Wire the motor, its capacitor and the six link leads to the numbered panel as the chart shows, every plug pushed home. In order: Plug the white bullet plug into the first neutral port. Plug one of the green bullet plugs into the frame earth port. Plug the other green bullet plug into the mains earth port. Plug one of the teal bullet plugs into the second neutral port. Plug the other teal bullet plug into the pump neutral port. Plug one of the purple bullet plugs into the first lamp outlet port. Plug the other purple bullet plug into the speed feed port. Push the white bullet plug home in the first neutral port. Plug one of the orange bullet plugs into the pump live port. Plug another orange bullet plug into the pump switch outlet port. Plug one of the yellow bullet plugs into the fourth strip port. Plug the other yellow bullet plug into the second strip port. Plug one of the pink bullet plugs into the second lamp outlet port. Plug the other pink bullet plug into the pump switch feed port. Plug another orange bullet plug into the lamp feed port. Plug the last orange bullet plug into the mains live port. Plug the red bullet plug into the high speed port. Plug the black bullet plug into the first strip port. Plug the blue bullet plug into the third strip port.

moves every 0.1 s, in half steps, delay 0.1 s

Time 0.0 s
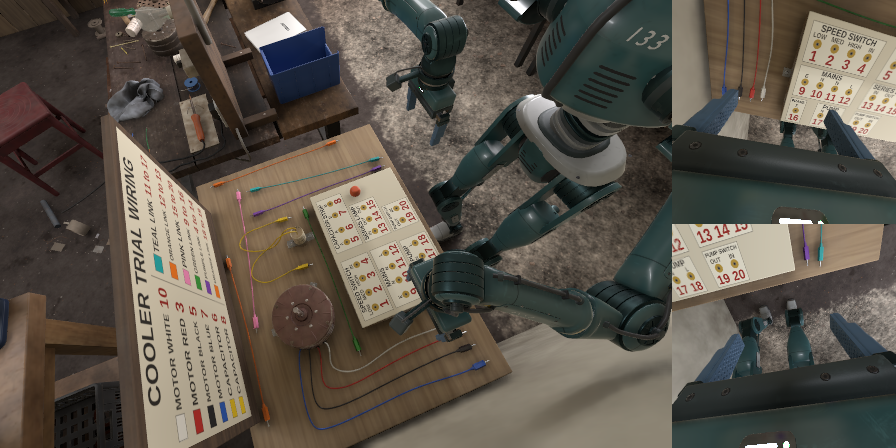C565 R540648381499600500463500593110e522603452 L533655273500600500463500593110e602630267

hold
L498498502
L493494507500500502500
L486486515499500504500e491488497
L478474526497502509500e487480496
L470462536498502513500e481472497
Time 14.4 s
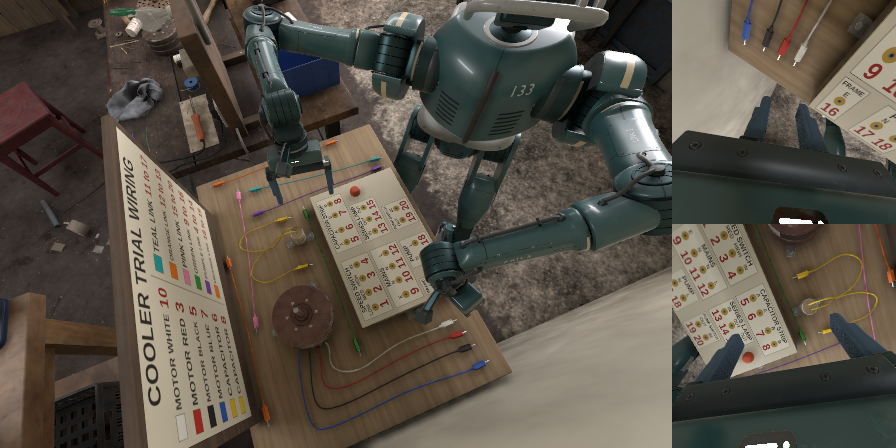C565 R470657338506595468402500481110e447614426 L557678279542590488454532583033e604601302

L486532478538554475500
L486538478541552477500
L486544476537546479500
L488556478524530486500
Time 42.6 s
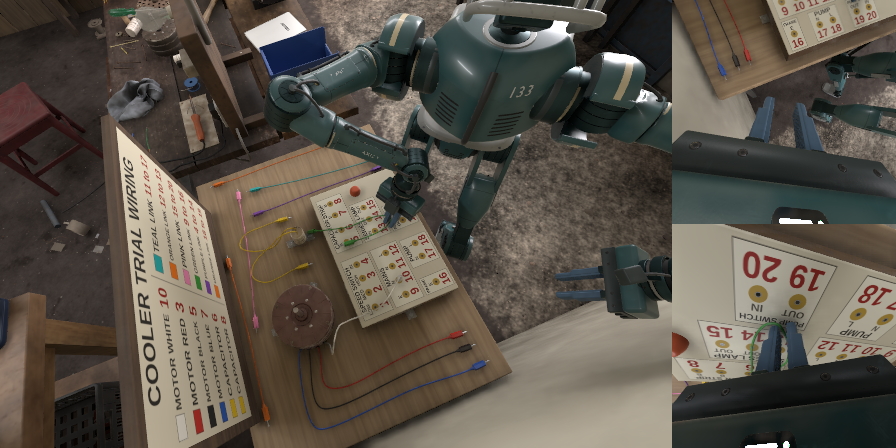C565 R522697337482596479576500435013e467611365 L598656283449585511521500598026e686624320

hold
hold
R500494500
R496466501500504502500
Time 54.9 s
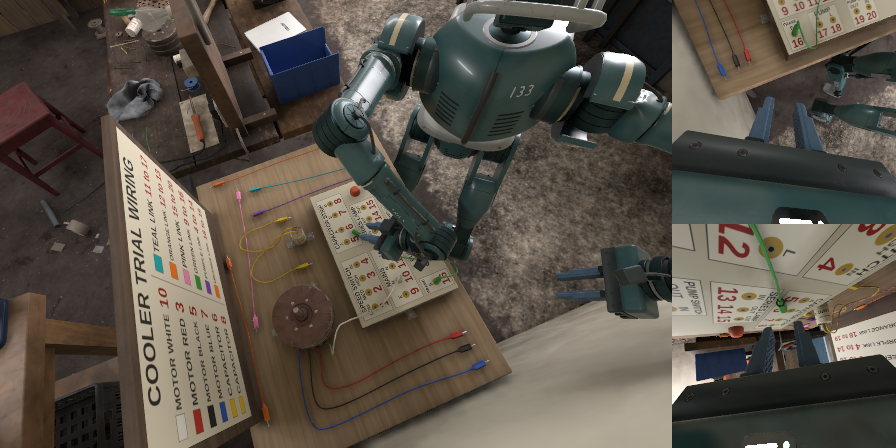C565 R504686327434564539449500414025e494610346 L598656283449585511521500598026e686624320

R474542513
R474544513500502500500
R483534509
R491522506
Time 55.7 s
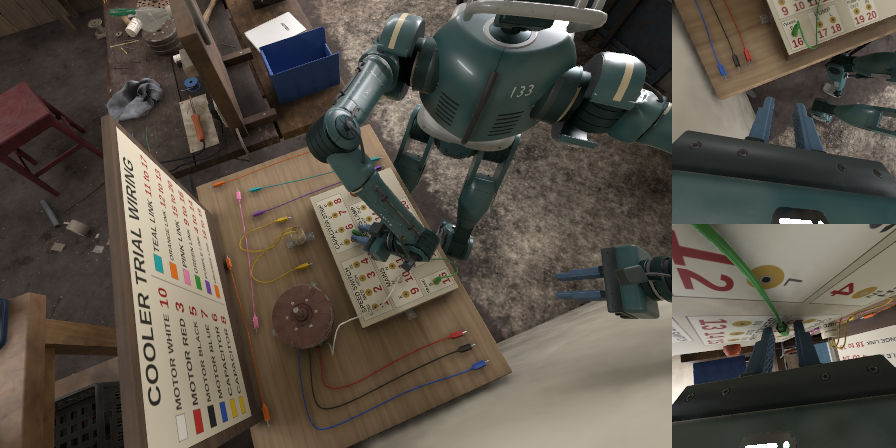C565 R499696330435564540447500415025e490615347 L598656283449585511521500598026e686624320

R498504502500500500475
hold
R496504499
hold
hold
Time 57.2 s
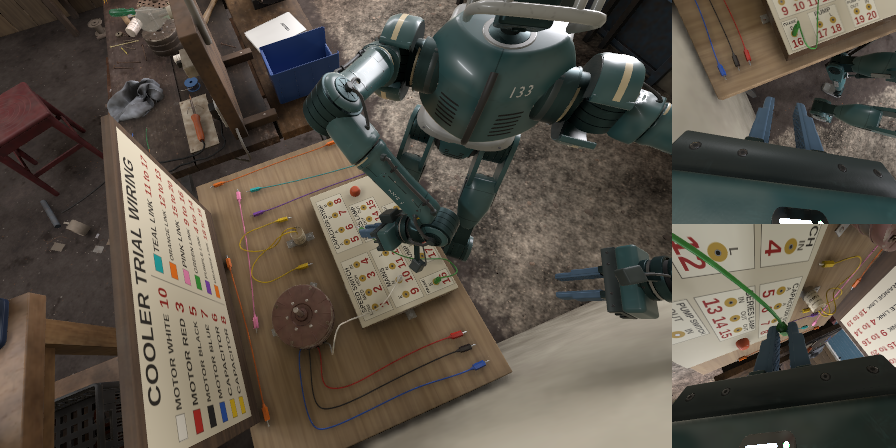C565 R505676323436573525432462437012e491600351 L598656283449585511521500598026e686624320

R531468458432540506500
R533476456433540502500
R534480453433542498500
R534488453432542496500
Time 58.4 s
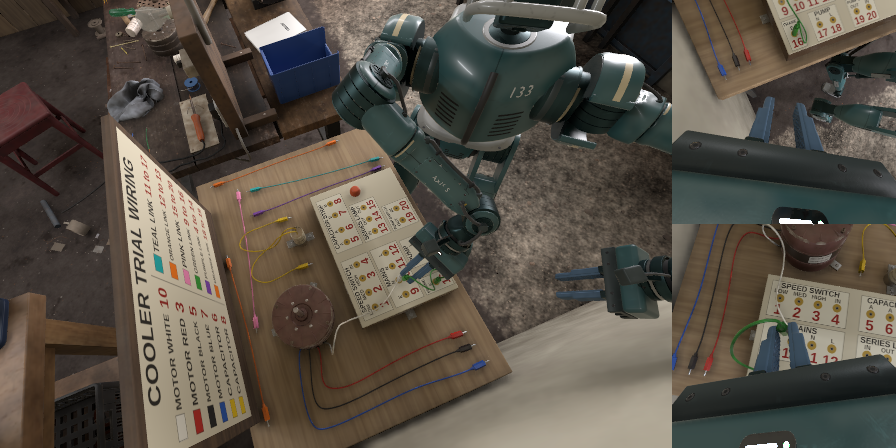C565 R528676292447577465435489575012e504594349 L598656283449585511521500598026e686624320

R513572481
R505546493498500498500
hold
hold
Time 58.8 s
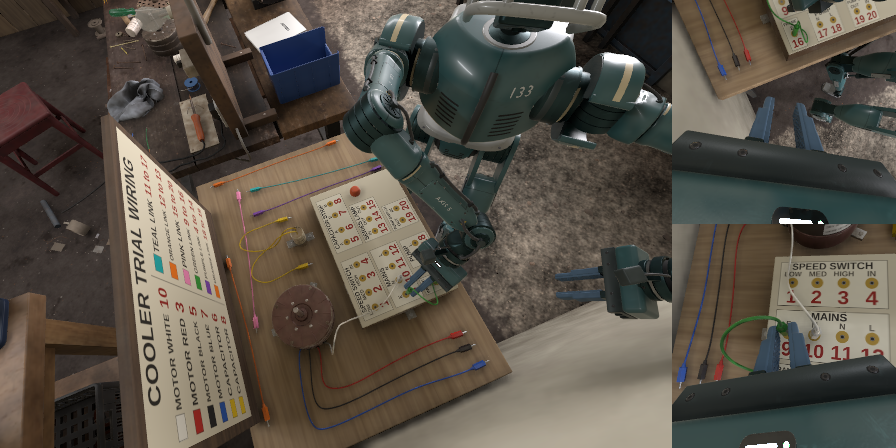C565 R530688288448576461439499579012e508603344 L598656283449585511521500598026e686624320

R500500502
R500502500
R498510500
R496516501
R496514499500502498500e491518495
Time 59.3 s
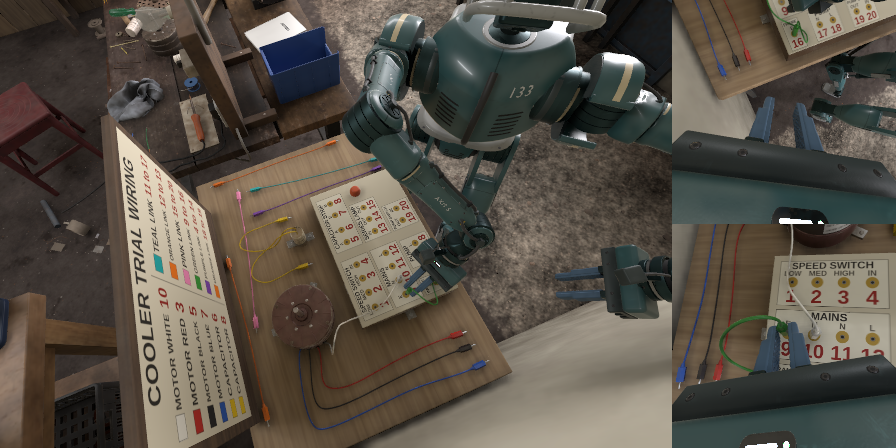C565 R530689289448576461439499579012e508604344 L598656283449585511521500598026e686624320

R498510498e487520496
R500510500e489522496
R502510502e491518497
R500514500
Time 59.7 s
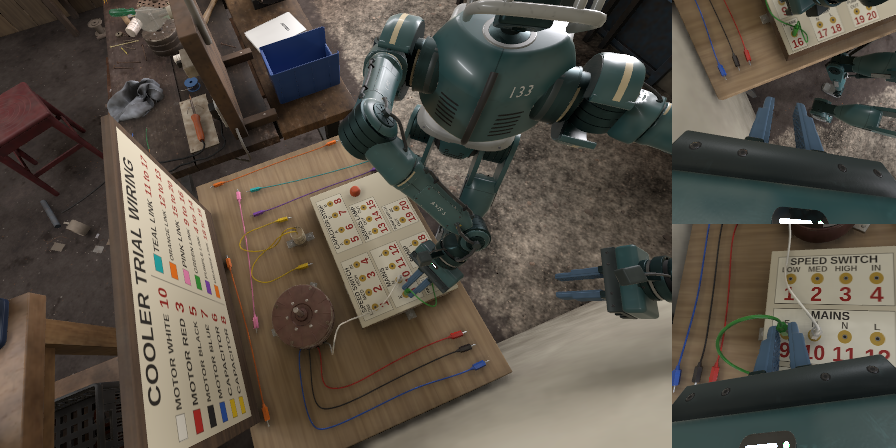C565 R530692288449577462440500580012e506608343 L598656283449585511521500598026e686624320

R500518500
R500522500
R500522500
R500524500
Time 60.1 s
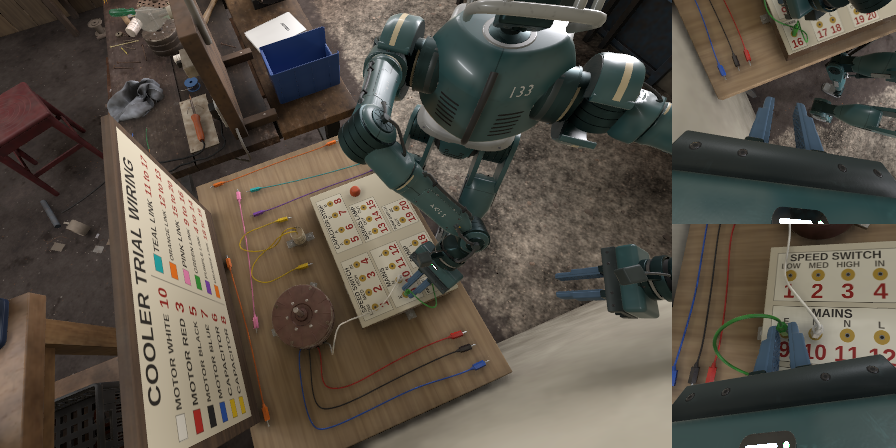C565 R530693288448576461440500580012e506610342 L598656284449585511521500598026e686624320

R500524500
R500518502
R500518502504498497500
R500510502
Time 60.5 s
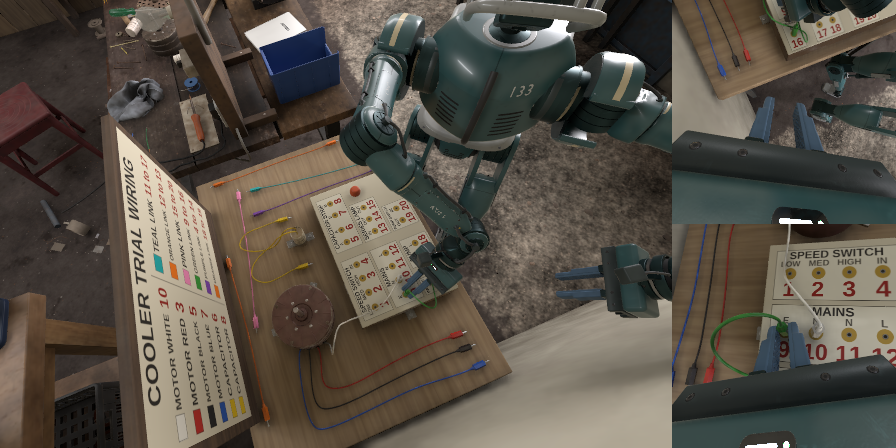C565 R530695288448575461440500580012e506611342 L598656284449585511521500598026e686624320

R500502502
R500500502
hold
hold
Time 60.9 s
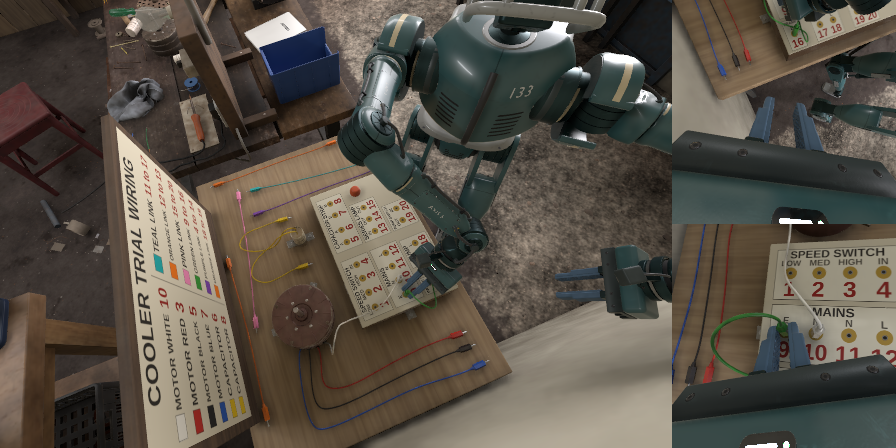C565 R530695288449576461439500579012e505611342 L598656283449585511521500598026e686624320

hold
R500500502500500500513
hold
hold
hold
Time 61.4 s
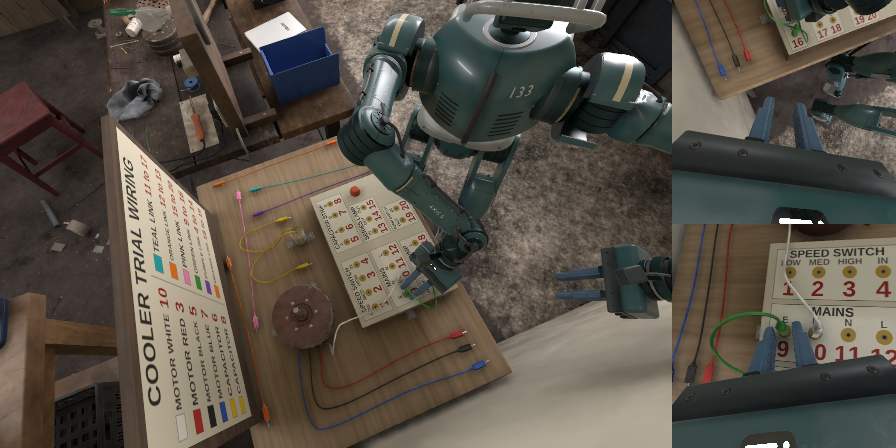C565 R530695289449576461439500579025e505611342 L598656283449585511521500598026e686624320

R502494500
R512462508
R522426520502500498500e497450515
R523400528506502487500e477434529
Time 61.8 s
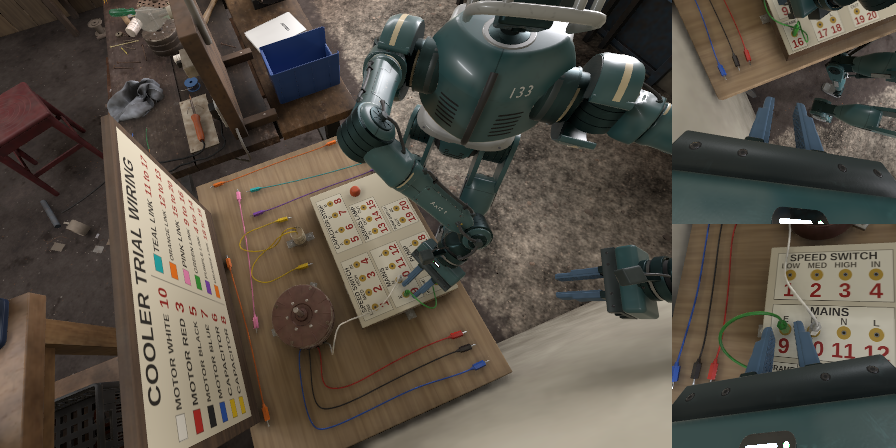C565 R531689290449577461439500579025e505609343 L598656283449585511521500598026e686624320

R518388533508504474500e452434541
R508388545510506466500e430444551
R501392563513506461500e416454562
R491408585516506454500e398470575
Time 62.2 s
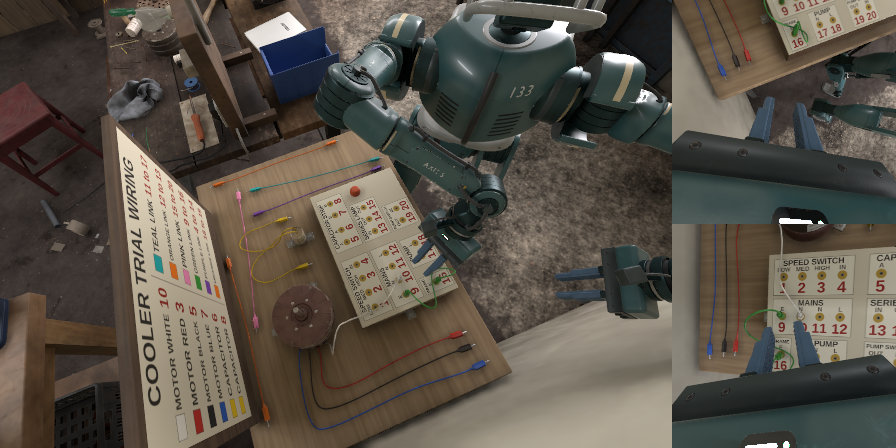C565 R534665299464588467442507581025e496595351 L598656283449585511521500598026e686624320

R482430605520506450500e386492587
R472452619521508446500e378516601
R470474627522510443500e380540611
R468494630526510442500e389562619
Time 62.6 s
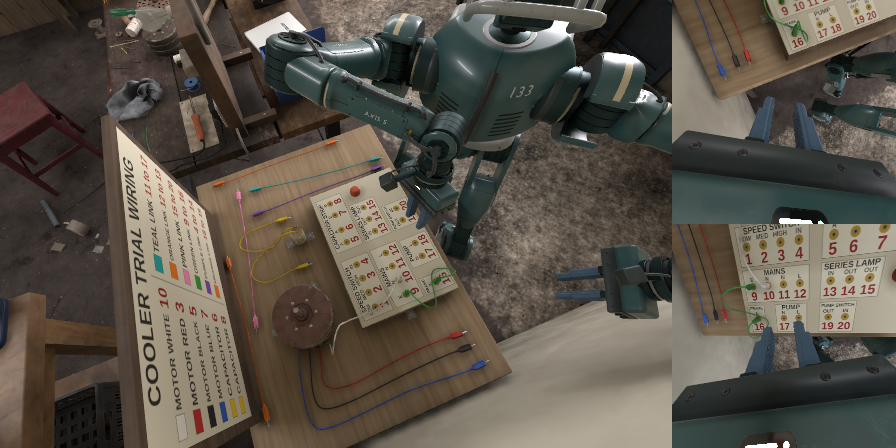C565 R530651322498598481451516585025e472593370 L598656283449585511521500598026e686624320

R468508630528510442500e401576631
R468524628528510442500e420590642
R468534626529508444500e442594653
R468544626531508444500e466594662
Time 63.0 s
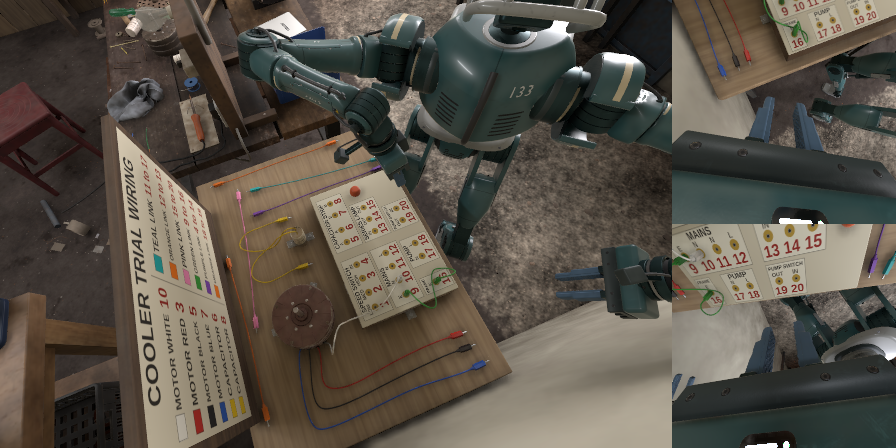C565 R523654350539592498464517592025e450608397 L598656283449585511521500598026e686624320

R468550619529506448500
R470562615530506452500
R470570607527504457500
R473580600524504461500
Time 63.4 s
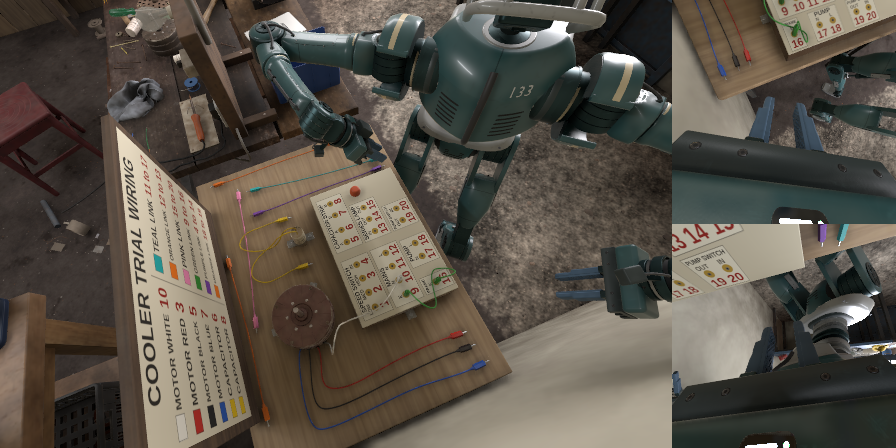C565 R516666375569571513473508596025e446626432 L598656283449585511521500598026e686624320

R474586592521502468500
R478594579516500477500
R481598564512500486500
R488590545
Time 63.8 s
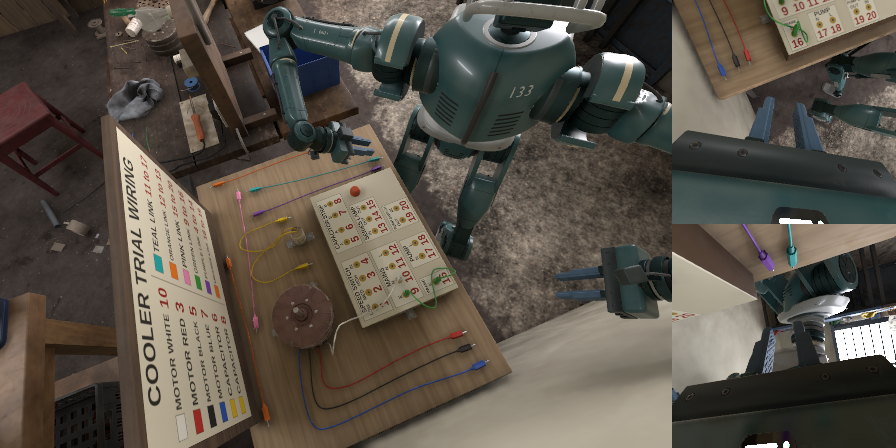C565 R511685393583551520476501597025e453630450 L598656283449585511521500598026e686624320

R491578528
R494548513500500502500
hold
hold
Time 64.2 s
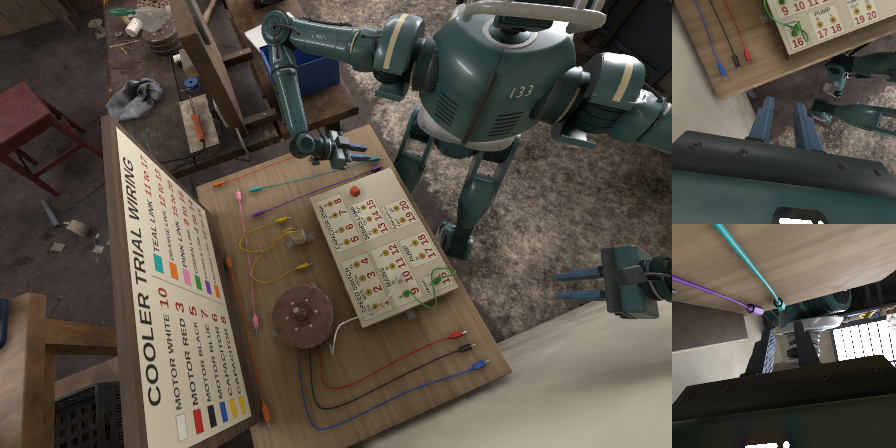C565 R509698399584550521476500597025e452630449 L598656283449585511521500598026e686624320

hold
R500500500
R504504501
R519520503
R531536505500498500500
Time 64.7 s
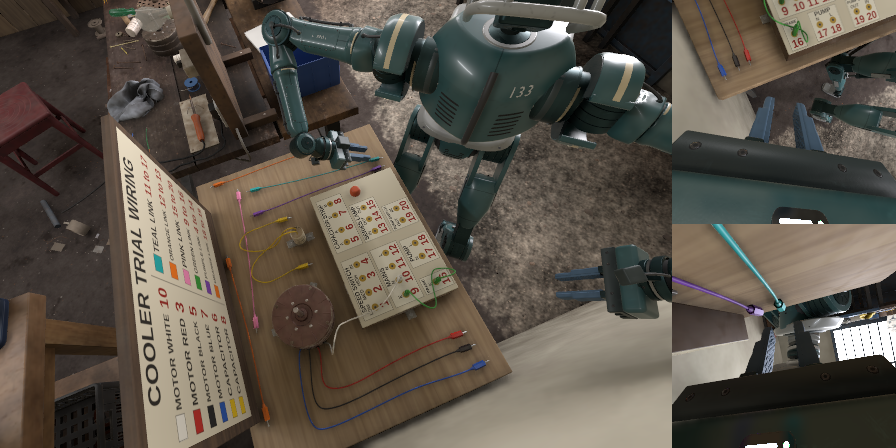C565 R509698399584550521476500597025e452630449 L598656283449585511521500598026e686624320

R529536505
R521528504
R515520503
R509514503
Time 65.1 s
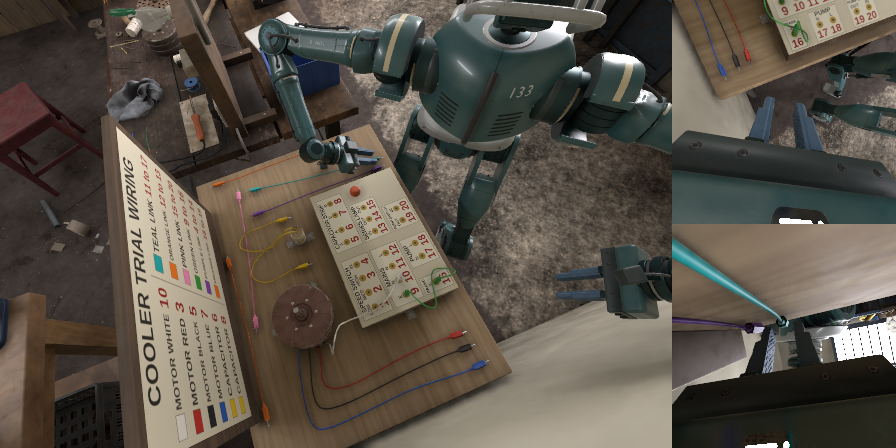C565 R515705400584550522475500597025e450632444 L598656283449585511521500598026e686624320

R504508501
hold
hold
R502502500500500502475
R502500500
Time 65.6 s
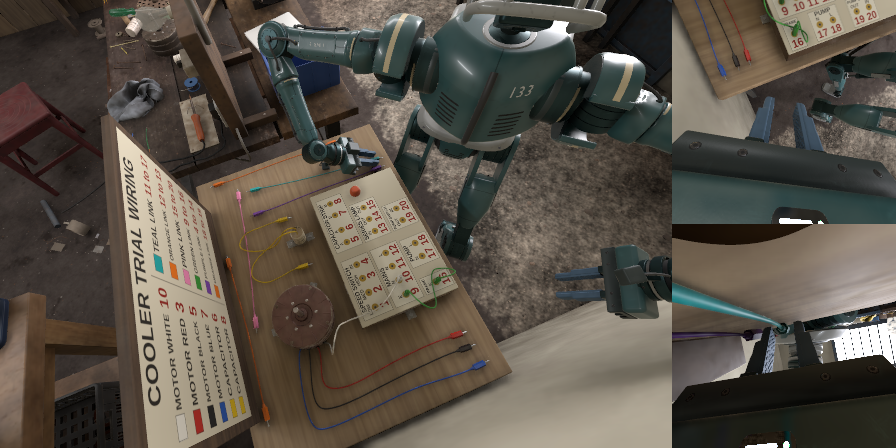C565 R516706400584550522475500597025e450632443 L598656283449585511521500598026e686624320

hold
hold
hold
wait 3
R500464488498500500500
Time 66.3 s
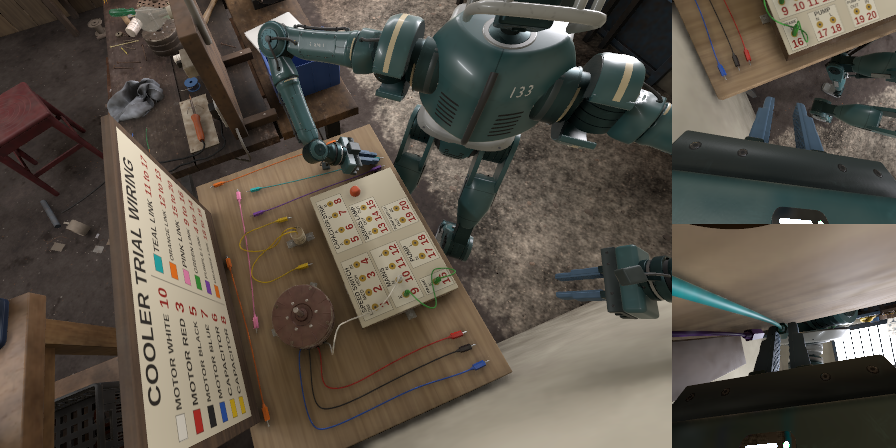C565 R516706400583551522475500597012e450632443 L598656283449585511521500598026e686624320

R501428471492498501500
R504418444473490507500
R506422420451482513500
R506434408438476517500
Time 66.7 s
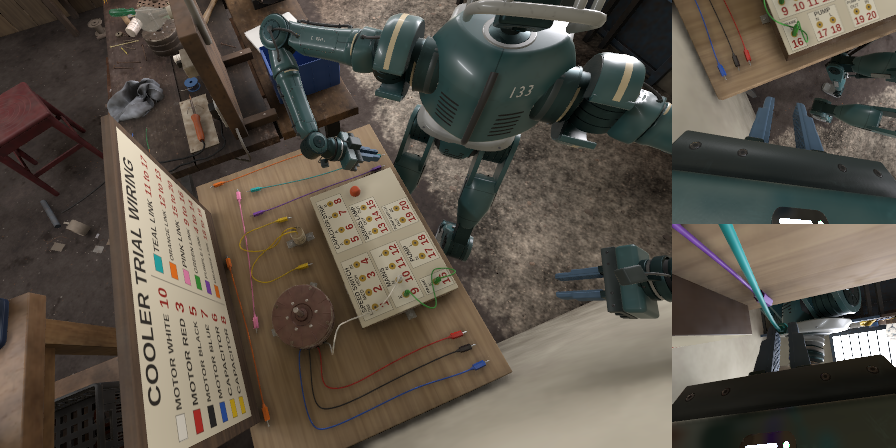C565 R517695393581555519472508596012e451631446 L598656283449585511521500598026e686624320

R506446406432472520500
R506458406431468524500
R506468406432464526500
R504476408436462530500e483484428 Le500500502
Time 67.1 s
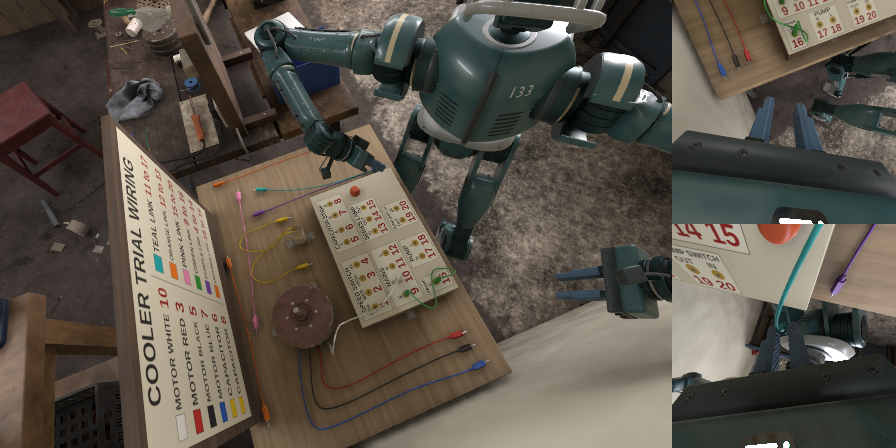C565 R518683373569573504449544574012e448630437 L598656283449585511521500598026e686624320

R504480410439462533500e485478427
R504484410441460535500
R504486408442458539500
R504490406446458540500
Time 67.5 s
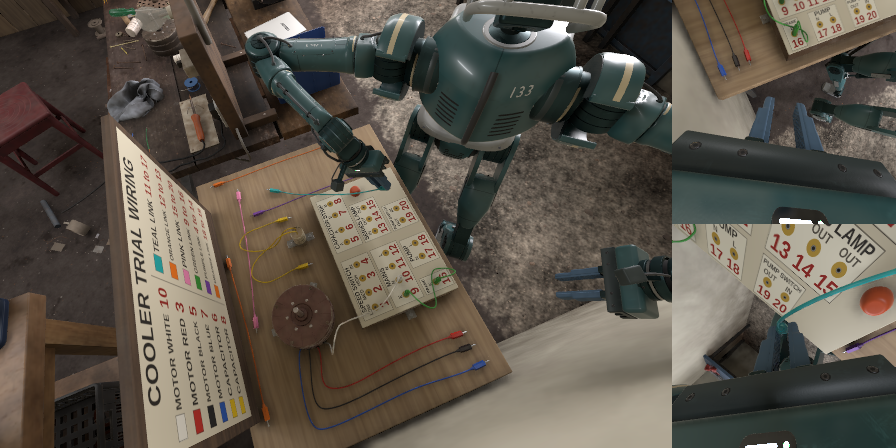C565 R519678353552584485421554529012e445626420 L598656283449585511521500598026e686624320

R505494402449458544500
R504502396453458547500e517478400
R504508386456458548500
R504518386465466541500
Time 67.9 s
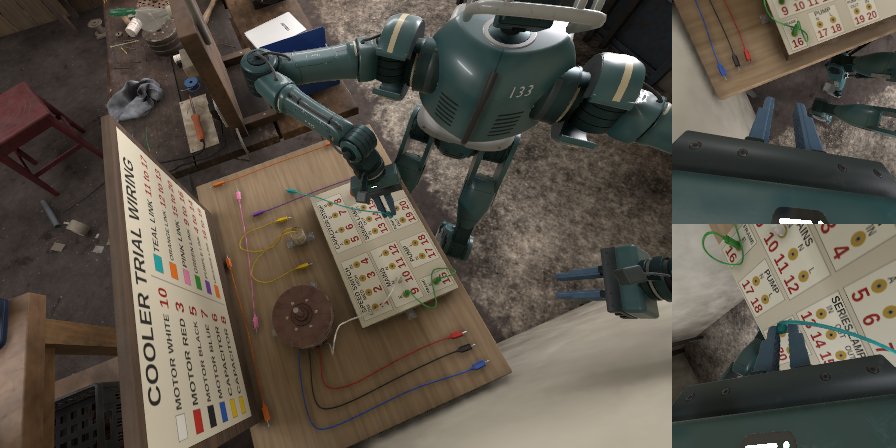C565 R520677332532588465405528484012e447623400 L598656283449585511521500598026e686625320

R503532394475476531500
R502550422487488517500
R500560455
R497542482
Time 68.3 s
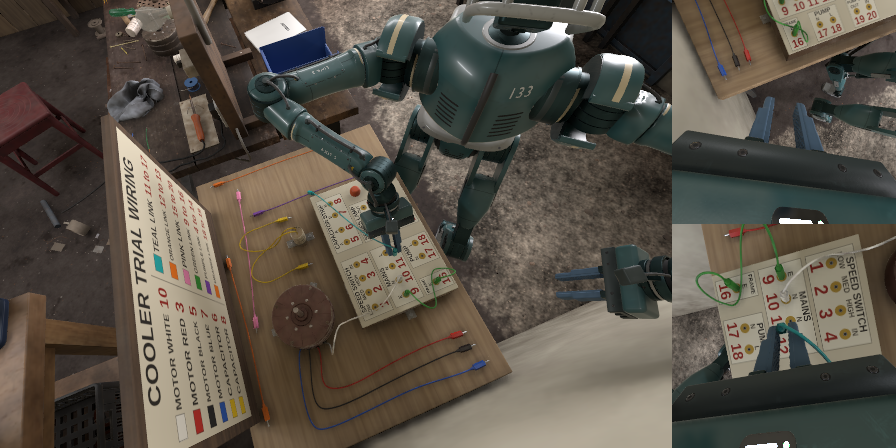C565 R522683310520586453407500462012e453624381 L598656283449585511521500598026e686625320

R497518496
R498504500
hold
R498502500500500502500
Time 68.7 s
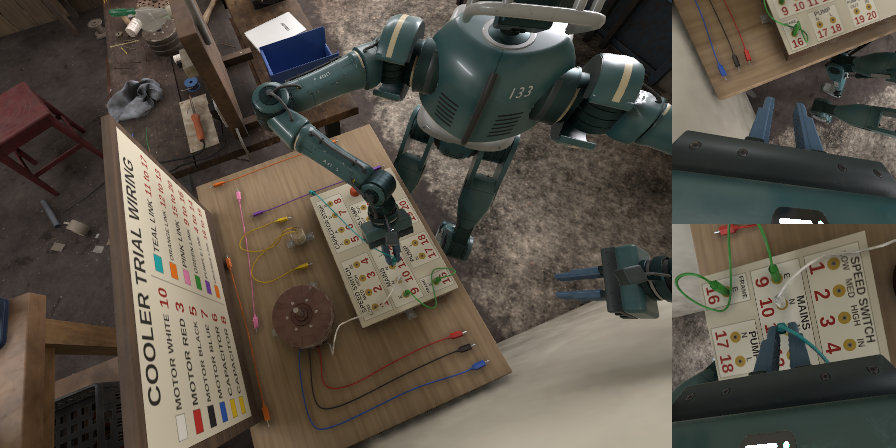C565 R522688307519586452407500463012e454627379 L598656283449585511521500598026e686625320

hold
R500504500
R500514500500498500500
R498518500500496500500
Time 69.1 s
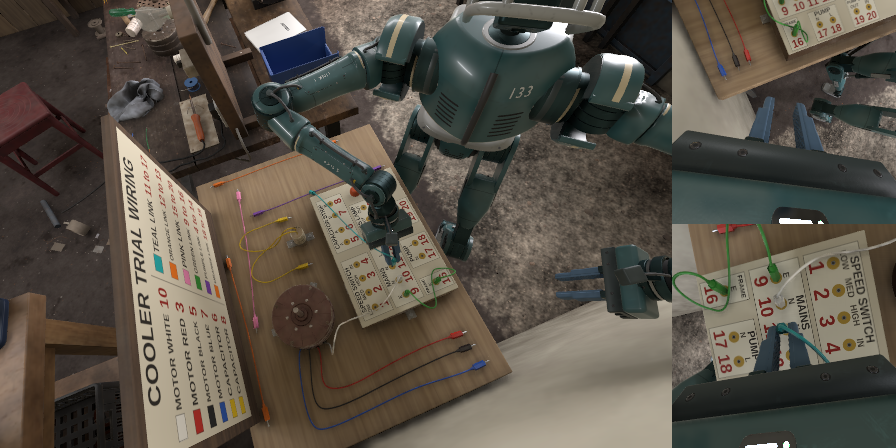C565 R522689307519586453407499462012e454627379 L598656283449585511521500598026e686625320

R498514500
R500510500e503500495
R500510500e503498495
R500512500
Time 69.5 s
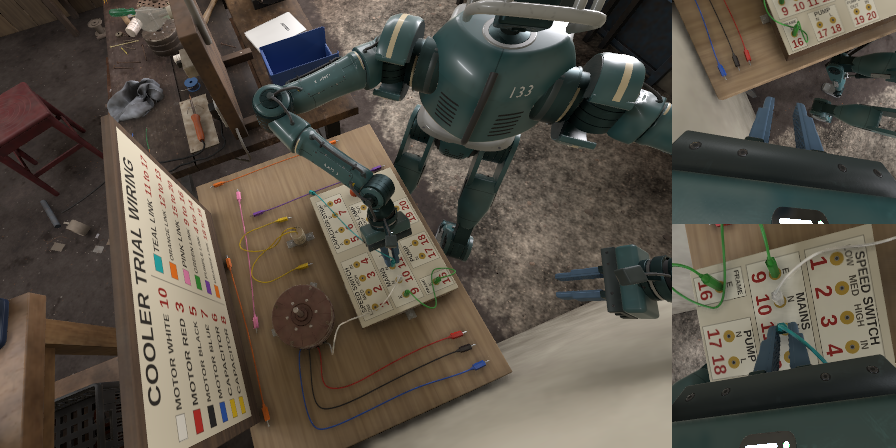C565 R521692307520586453408499461012e454628379 L598656283449585511521500598026e686624320

R500518500
R500522500
R500522500
R498524500
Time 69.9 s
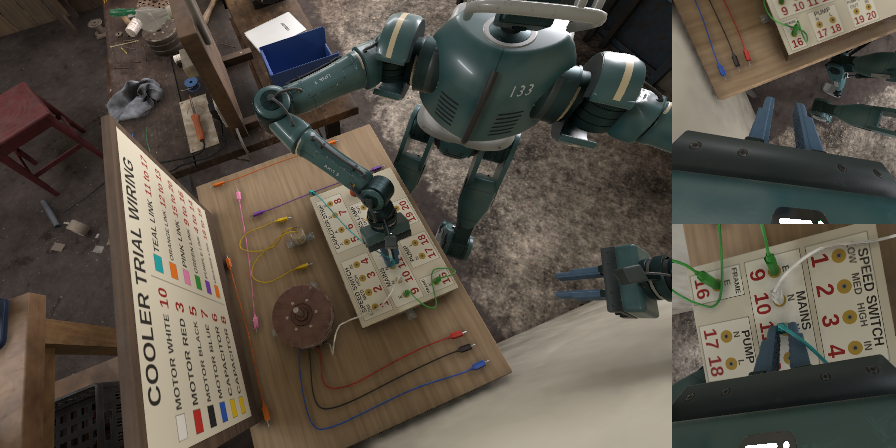C565 R521694307520586452408499461012e454629379 L598656284449585511521500598026e686624320

R498526500
R498520500
hold
R498516500
R500508500
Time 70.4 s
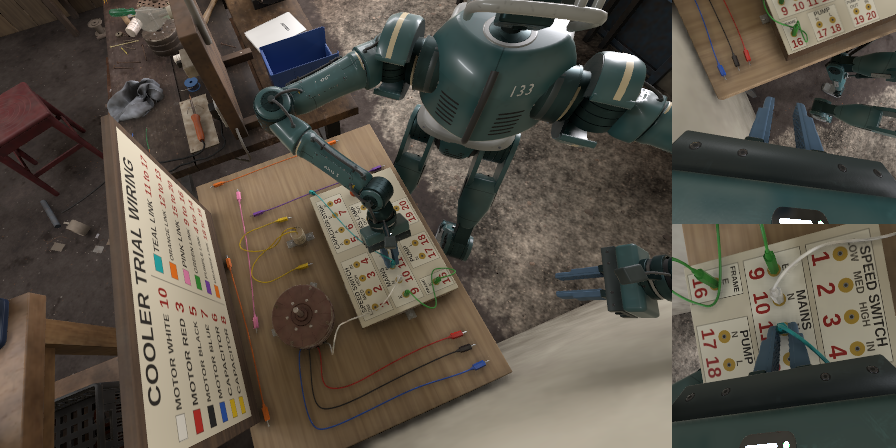C565 R521695307520585452408499461012e454630379 L598656284449585511521500598026e686624320

R500502500
hold
hold
R500502500500500502513
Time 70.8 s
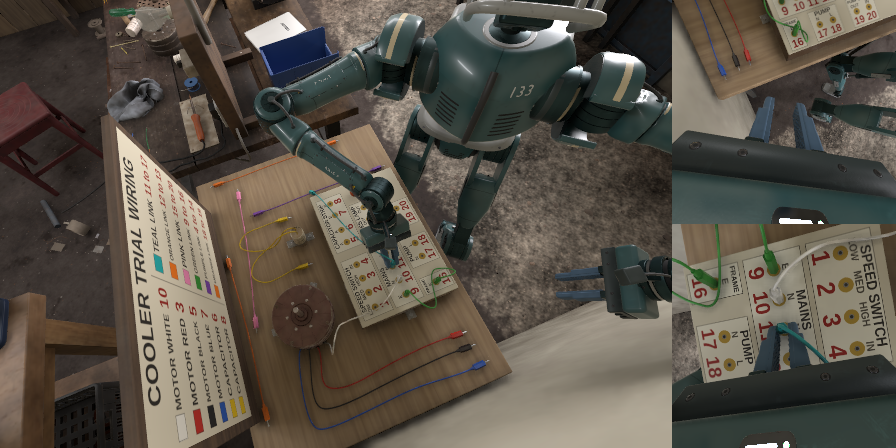C565 R521695307520586453408499461012e454630379 L598656283449585511521500598026e686624320

hold
R500500500
hold
R498494502
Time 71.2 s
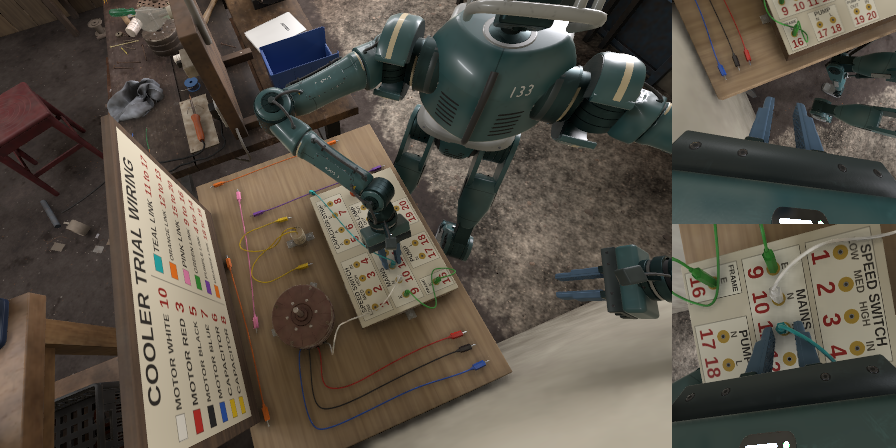C565 R521695307519586453408499461025e455630378 L598656283449585511521500598026e686624320

R496462511
R491426520502500502500
R486400527507498505500e490438526
R483386529512496508500e498428523
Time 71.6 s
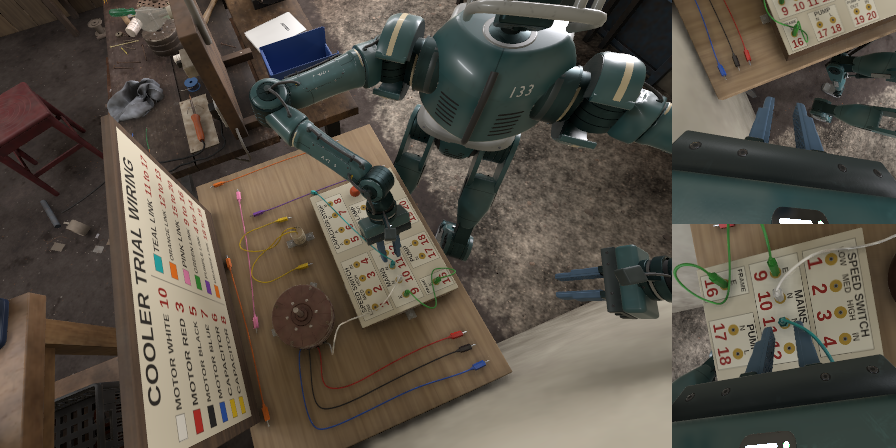C565 R520685310518587454408498461025e453626381 L598656283449585511521500598026e686624320

R476382535519494513500e500432522
R467386544523490514500e503436526
R450400560525488516500
R434422573526488518500
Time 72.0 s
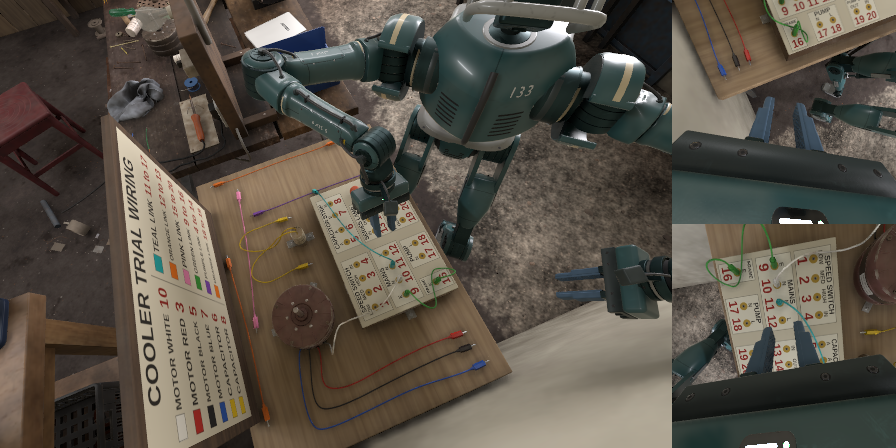C565 R514660319512593466411495455025e453611387 L598656283449585511521500598026e686624320

R419454583527488517500
R413482591529488517500
R409508593529488517500e484512568
R411530591529488517500e484520570
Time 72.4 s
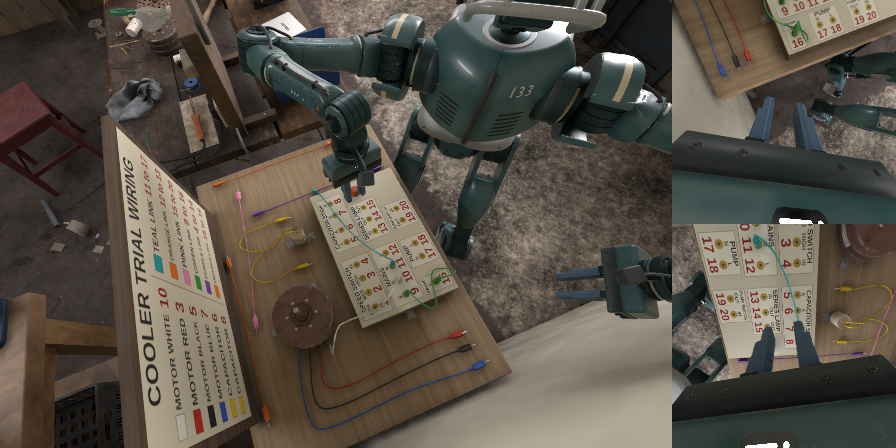C565 R496652337502599486416494446025e449608400 L598656283449585511521500598026e686624320

R414548586529488515500
R419562581529490513500
R424576574526490512500
R431588569522490510500
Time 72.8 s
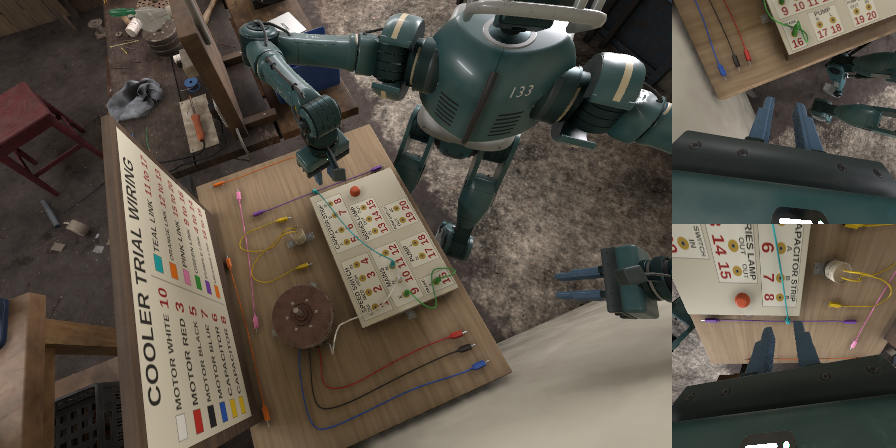C565 R478663355492599506421497439025e446615414 L598656283449585511521500598026e686624320

R443596559518494507500
R455596545511496506500
R471590530
R485576517
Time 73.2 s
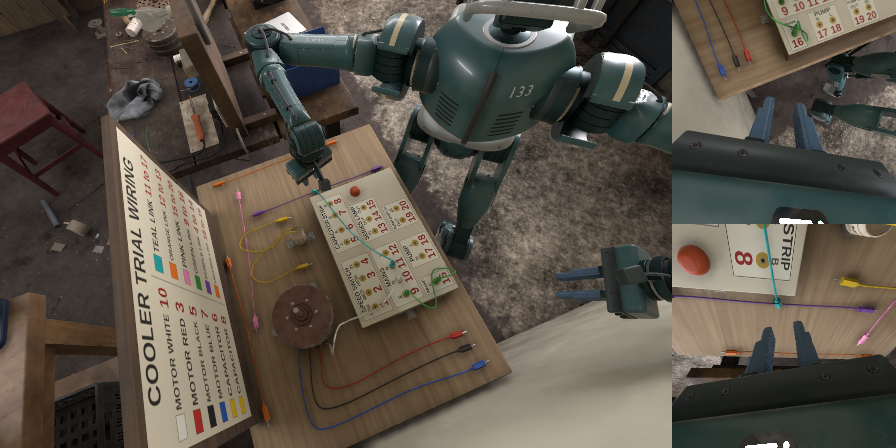C565 R467683367486598516424500435025e446624425 L598656283449585511521500598026e686624320

R493546507
hold
hold
hold
hold
